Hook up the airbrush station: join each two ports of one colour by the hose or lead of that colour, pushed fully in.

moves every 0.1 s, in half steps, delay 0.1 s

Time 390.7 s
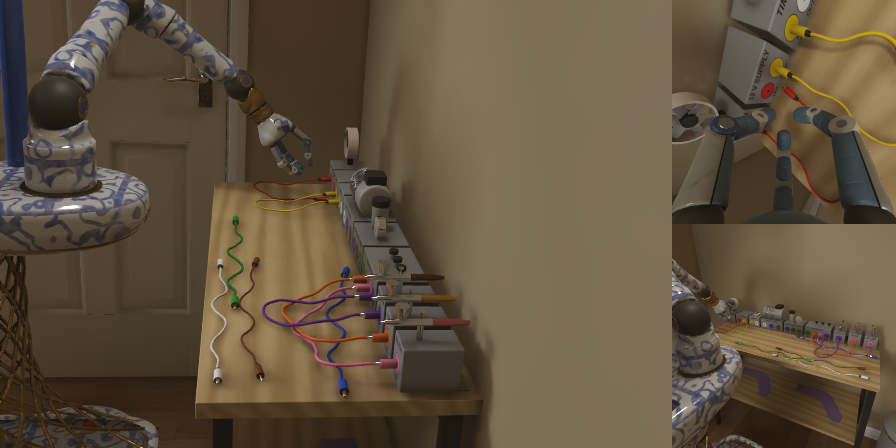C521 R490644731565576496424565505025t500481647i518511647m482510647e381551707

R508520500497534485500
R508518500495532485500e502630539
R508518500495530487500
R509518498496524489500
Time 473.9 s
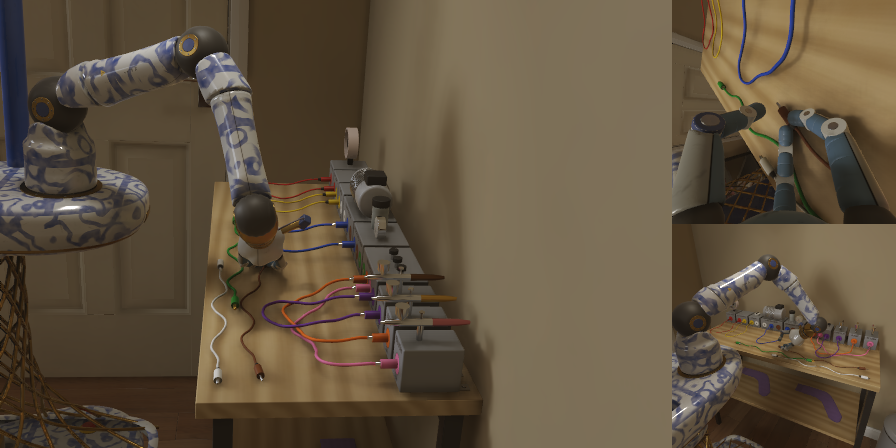C521 R475660617504564576496577436024t500468646i512507647m489509647e440560611

R499514487
R500512492
R501510496
hold
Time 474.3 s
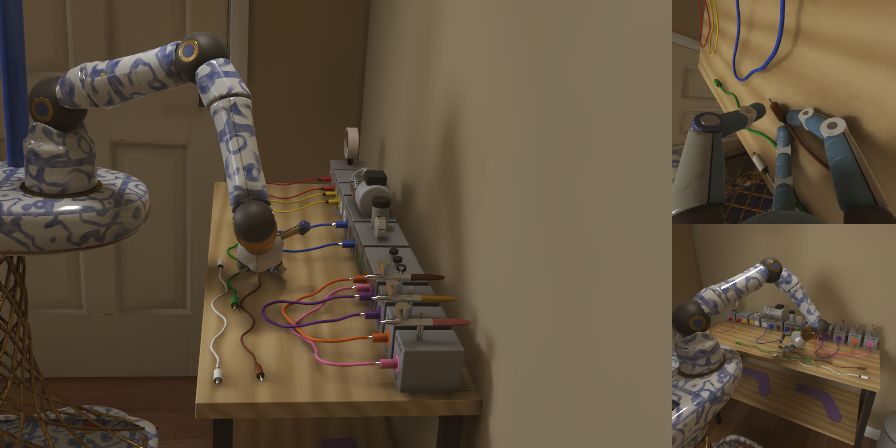C521 R474662615504564577496577436023t500468646i511505646m488506646e440562609

Ri502504501m500502501
Ri503506502m500504501
Ri504508502m500506501
Ri504510503m500507502
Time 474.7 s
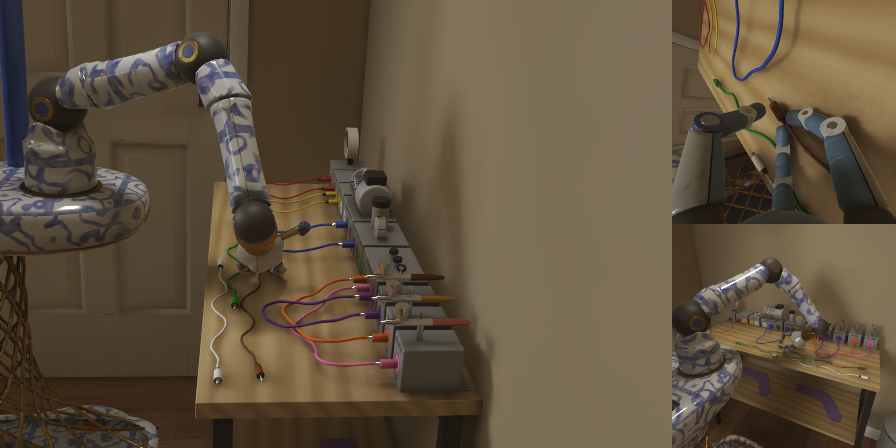C521 R474662615504564577496577436022t500468646i511505646m488505646e440563609

Ri505511503m499508502
hold
hold
Ri493496499m507496498
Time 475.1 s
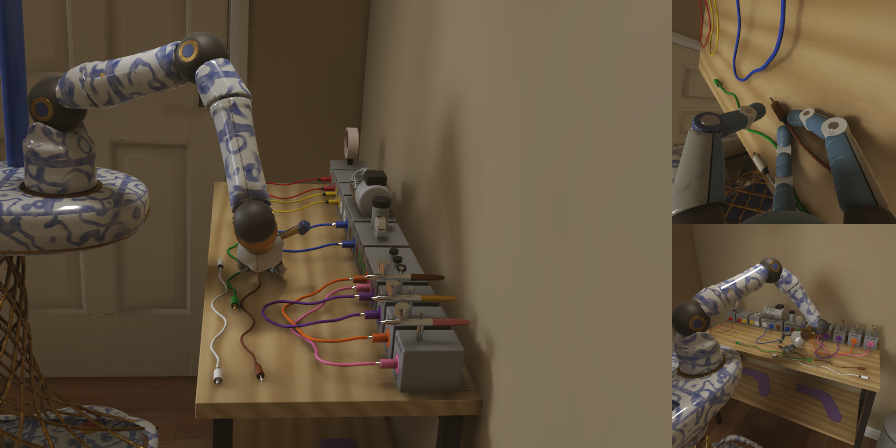C521 R474662616504564577496577436023t500468646i511506646m489507647e440562609

Ri490494498m510494497
Rm509494498
Ri494499500m505498499
Ri494501500m506499499
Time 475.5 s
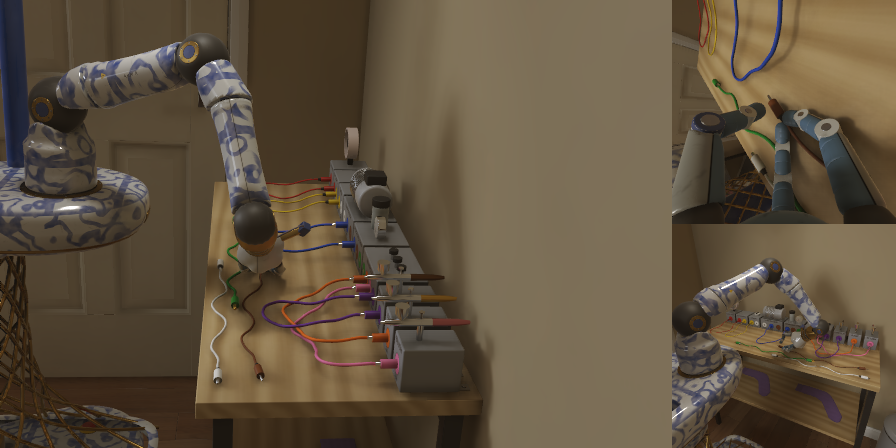C521 R475663615504564576496577436017t500468646i508502647m492502647e440563609

R498502498i494501499m506498498
Ri494500499m507497498
Ri494500499
Rm507497498
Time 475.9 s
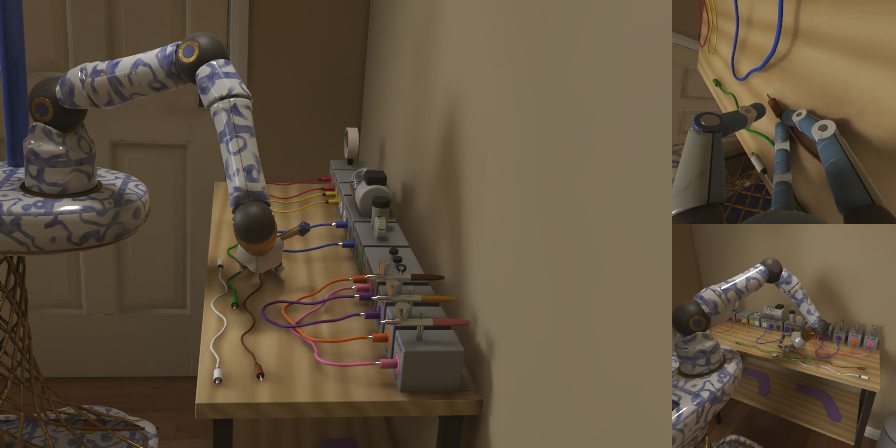C521 R474663615504564576496577436016t500468646i508501648m492502648e440563609

Ri494501499m507497498
hold
hold
R500486498
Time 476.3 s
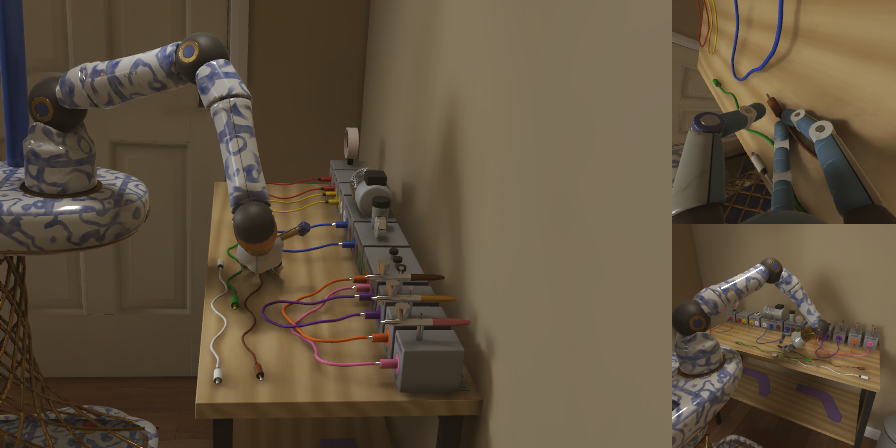C521 R474663615504564576496577436016t500468646i508501649m492501649e440563609

R500468498
R498464498i493500498m507497497
R498470498i492499498m508496497
R498484498i492498498
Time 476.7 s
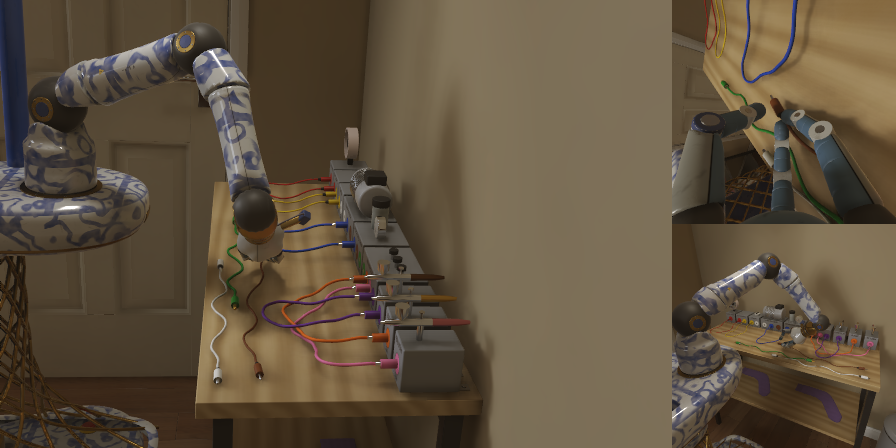C521 R474656615504564576496576436016t500468646i508501650m492501649e439558610

Ri492497497m509495496
Ri491497497m509496496
hold
R498500502500502500500
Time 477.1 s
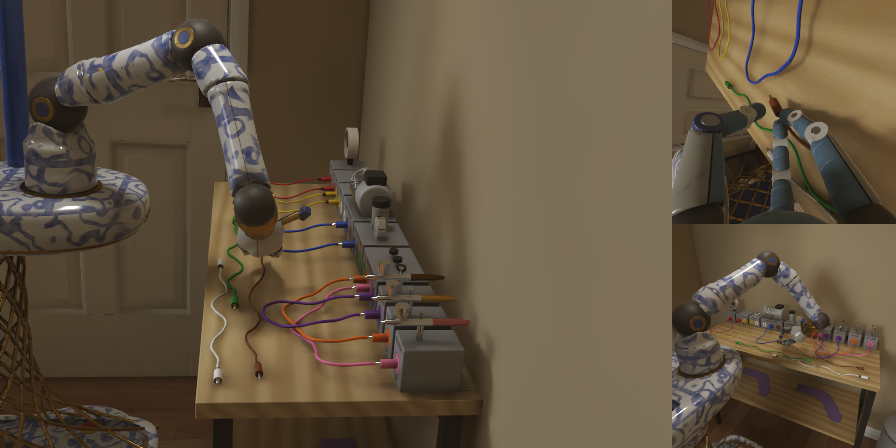C521 R474655615504564576496577436015t500468646i507498650m492499650e438557610

R493490521502506500500
R488482545502510498500e492456556
R484486564502520498500
R481492580504530499500
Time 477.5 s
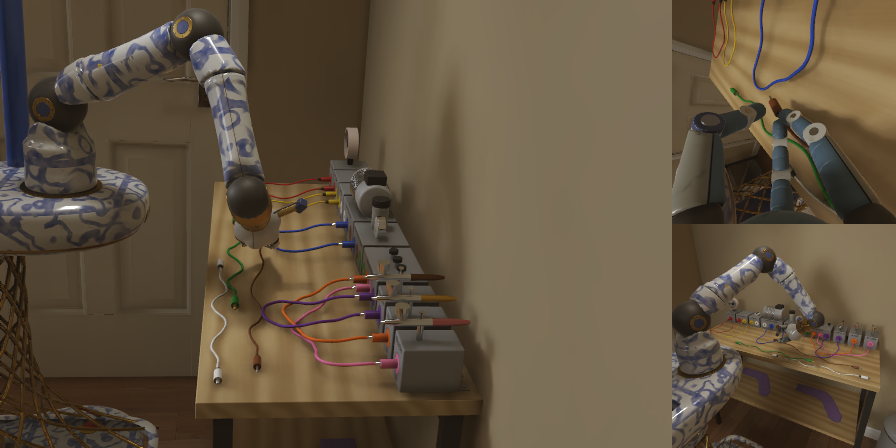C521 R473652623510564577492577437015t500468646i506498650m492499650e437553613

R478496585504536499500
R477498587504536499500
R478500585504536499500
R480500584504534499500e478462565
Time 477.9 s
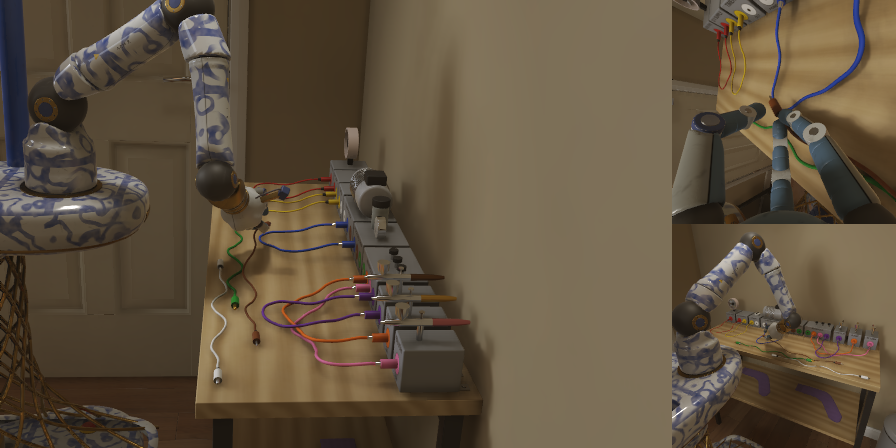C521 R470651642531561573477579444015t500468646i506498650m492498650e432542622

R486500585504534499500e482470574
R498502587502536498500
R510502588502536498500e484484593
R520500588502536498500e484492613
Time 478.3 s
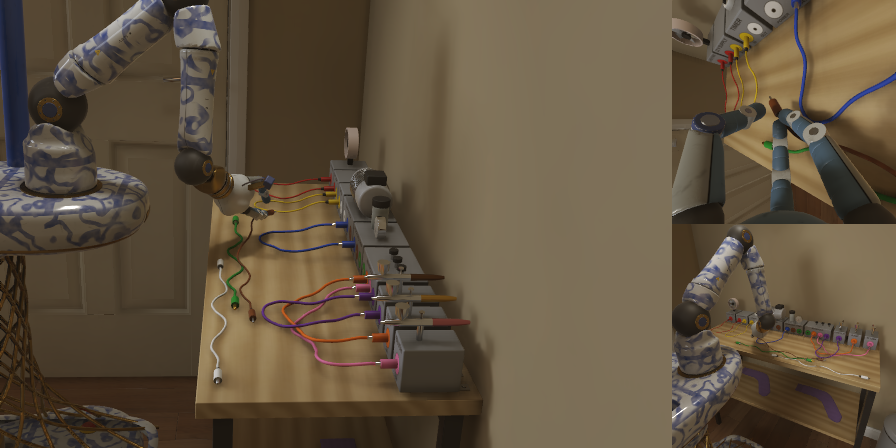C521 R469651661550559564464581454015t500468646i506498650m492498650e428536632

R516500589503536497500e477498628
R506496587503536495500e466500632
R507484573506536491500e454500627
R517474553507534485500e446502619
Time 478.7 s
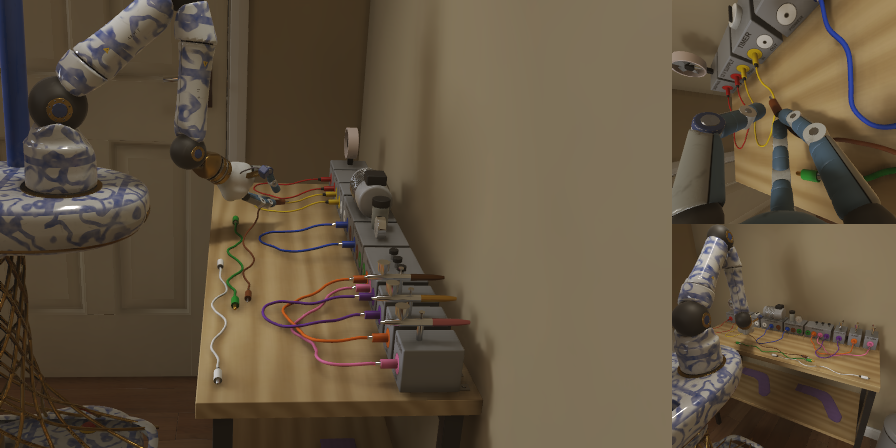C521 R472650680566556550455583467015t500468646i506498650m492498650e424534653

R532470515508534483500e451508596
R543468481508534483500e461512577
R546472457508534483500e471518567
R543480444505534485500e474524566
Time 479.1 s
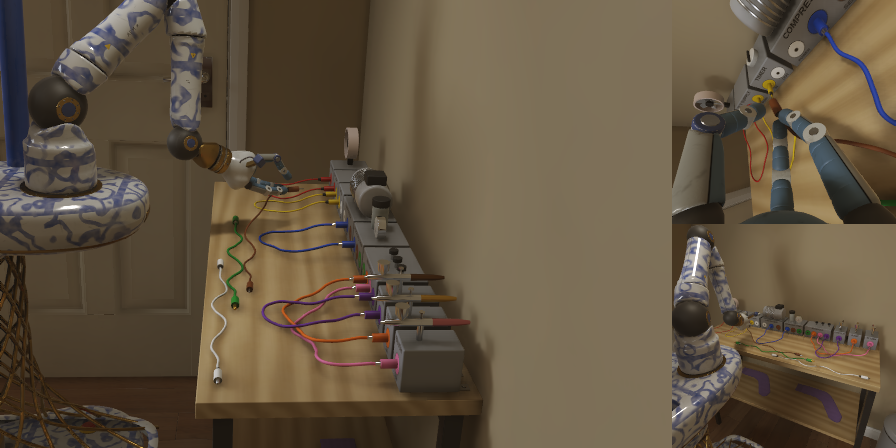C521 R480643681582546534457589483015t500468646i506498650m492498650e415534670

R539488431503534488500e476528562
R539494424500530492500e486532554
R544510417498520498500e515532526
R551528415499508506500
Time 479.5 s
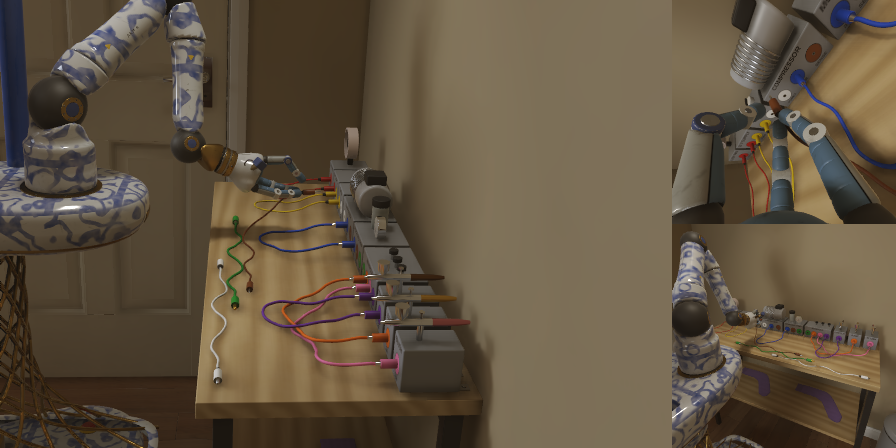C521 R489641665590541515460591494015t500468646i506498650m492498650e415541679

R553546424497502512500
R546556440497500516500
R532554464497500514500
R522544484498502508500
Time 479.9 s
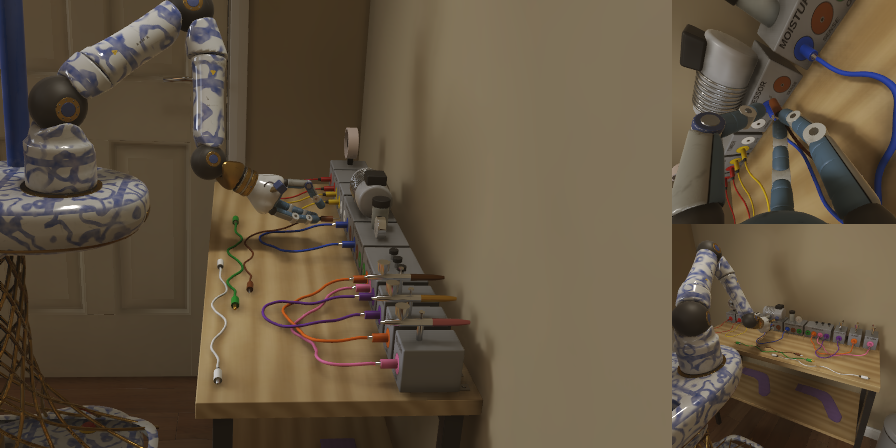C521 R498651653586549514452587493015t500468646i506498650m492498650e425546674

R511526494499502504500
hold
hold
hold
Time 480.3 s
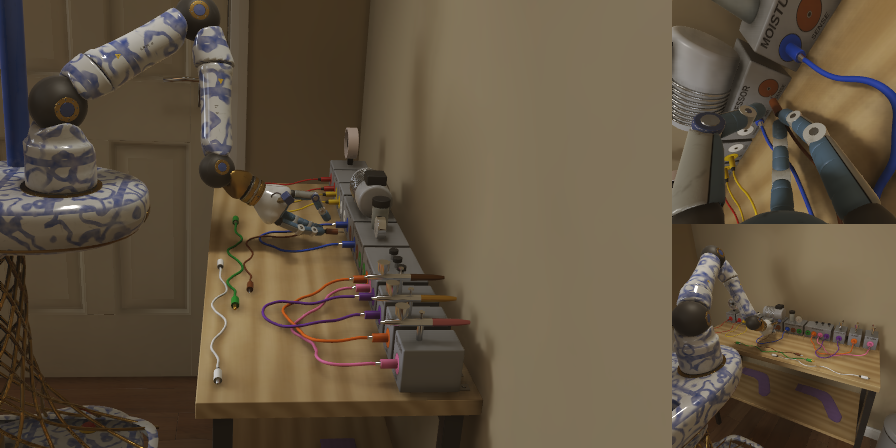C521 R500655652585551513449586493015t500468646i506498650m492498650e428551673

hold
hold
hold
R497500495
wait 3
R506500493
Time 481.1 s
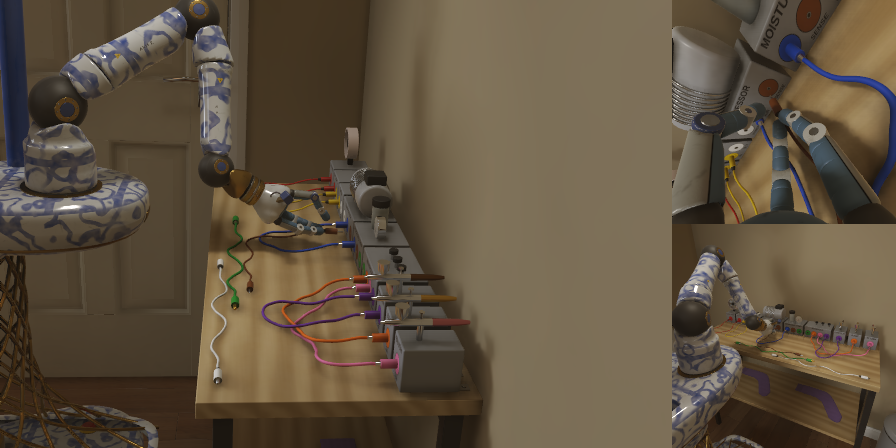C521 R500655652585551513449586493015t500468646i506498650m492498650e428550673

R510498490
R511498488
R510500492
R509502496
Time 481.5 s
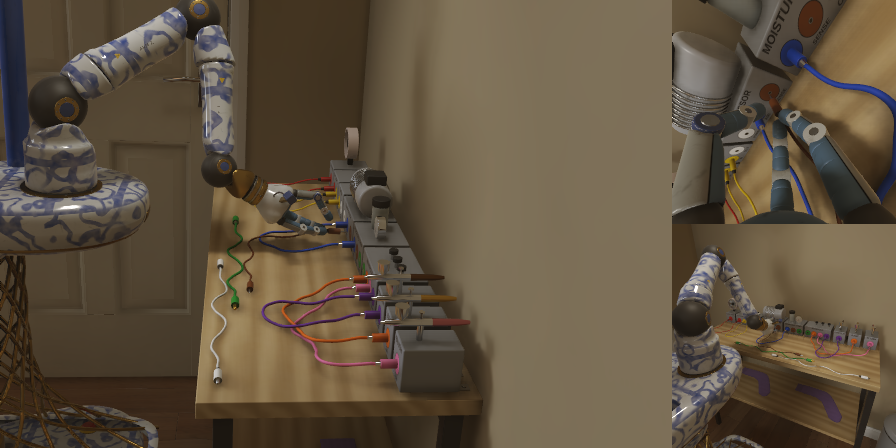C521 R502655651585551513449586493015t500468646i506498650m492498650e428550672

R506504499
R502504498
hold
hold
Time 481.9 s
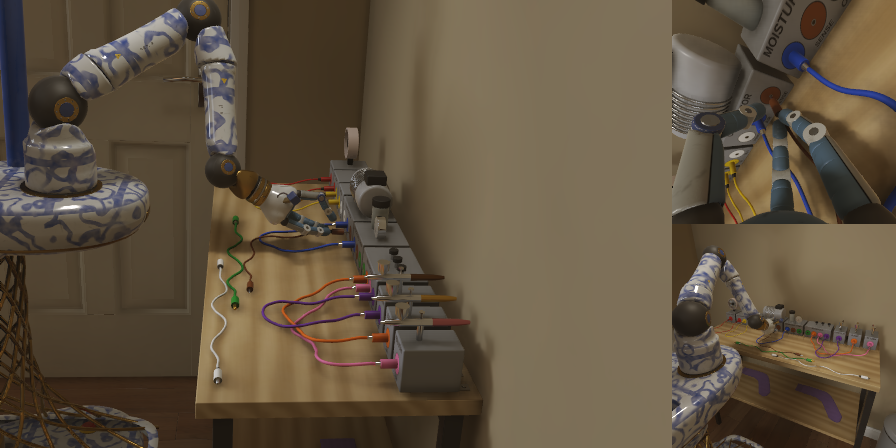C521 R503655651585551513449586493015t500468646i506498650m492498650e429551672

R497500495
R495498493
R499500496
R502504498
R504506501
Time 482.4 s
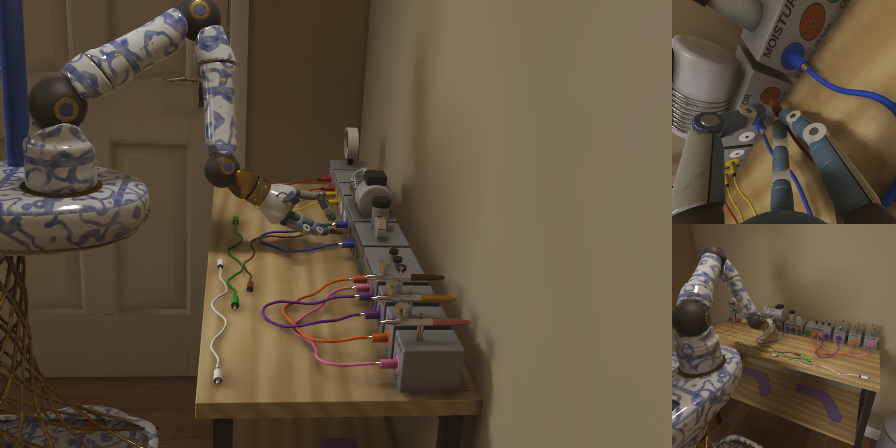C521 R503655651585551513449586493015t500468646i506498650m492498650e429551672

R504506501
R504504499
R505502497500500498500
R505500495499500496500
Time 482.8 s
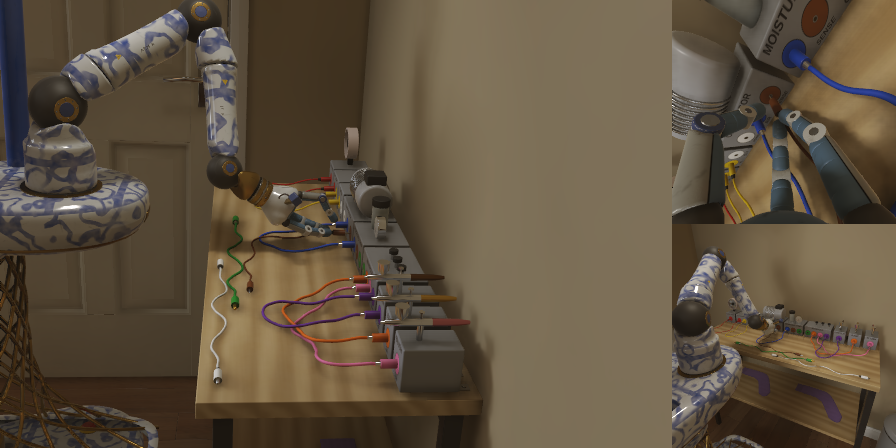C521 R504656652585551513449586493015t500468646i506498650m492499650e429552672

R505502495499502494500
hold
hold
hold
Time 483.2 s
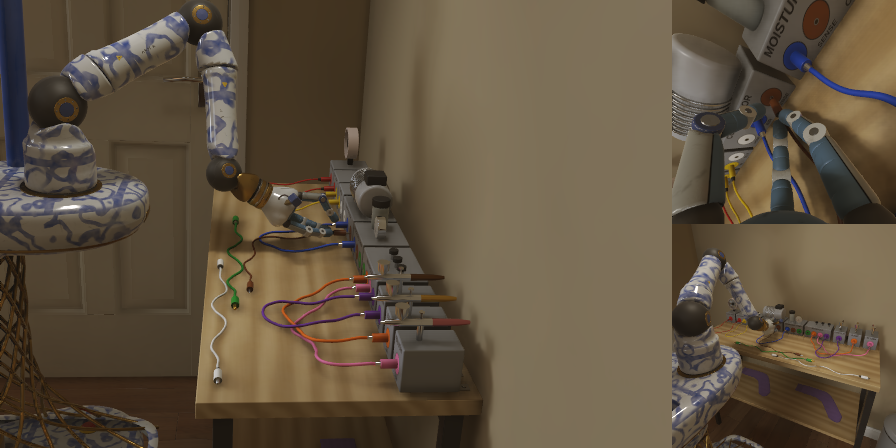C521 R505656652586549512452587493015t500468646i506498650m492499650e429553673

R509502496
R513504497
R513502497i492497497m509496496
R513502497i491497497
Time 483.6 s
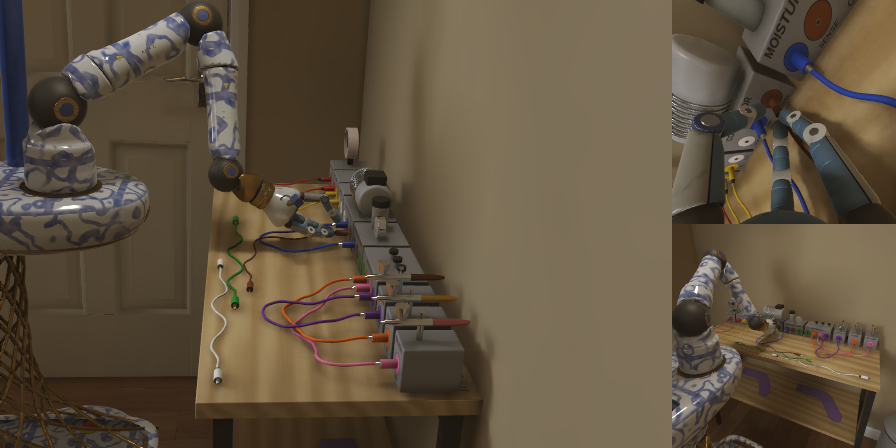C521 R506656652586549512451587493015t500468646i506499650m492499650e430553673

R515500497i491496496m510495496
R517500498i491495496
R517500498m511494495
Ri490494496
